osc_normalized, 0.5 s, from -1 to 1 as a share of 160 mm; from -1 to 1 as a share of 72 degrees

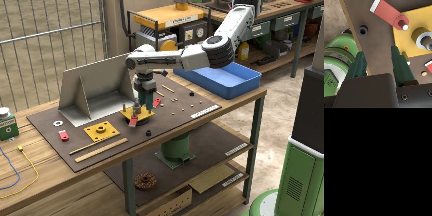R 478 421 142, 0 0 -100, 100 -5 0, 44. Base. Camera -629 1198 903, 68 -53 -50, -62 -78 -1

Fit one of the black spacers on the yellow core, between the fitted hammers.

[-0.183, 0.077, -0.497, -0.002, -0.004, -0.131, 0.07, 0.000, 0.000, 0.000]
